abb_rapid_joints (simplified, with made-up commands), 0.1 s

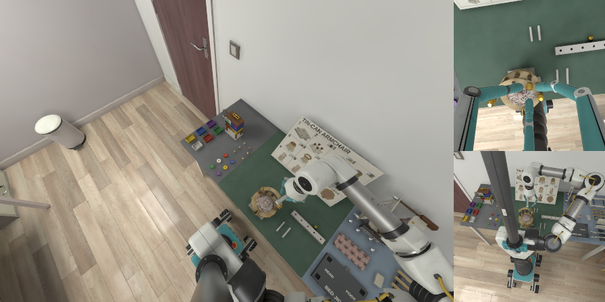R joints 127 31 -99 113 -64 87 26, 392 -22 1029, 0 0 -100, -61 -79 0, 26, tips 0 -19 199, 17 9 199, -17 10 199. Torso joints 268. Base. Camera 114 41 1772, 30 33 -89, 74 -68 0
MoveAbsJ [126.7,31.4,-99.4,112.5,-63.7,86.8,26.1], v10, fine, tool0;
g_MoveTo 25.7;
Set_thumb [0.0,-19.4,199.1];
Set_index [16.6,9.4,199.3];
Set_middle [-16.8,9.6,199.5];
Set_torso [268.3];
Set_base [0.0,0.0,0.0];

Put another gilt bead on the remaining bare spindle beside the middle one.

MoveAbsJ [127.2,32.0,-99.3,112.1,-63.1,87.4,26.8], v30, fine, tool0;
g_MoveTo 26.1;
Set_thumb [0.0,-18.8,199.4];
Set_index [16.4,9.3,199.4];
Set_middle [-16.4,9.2,199.4];
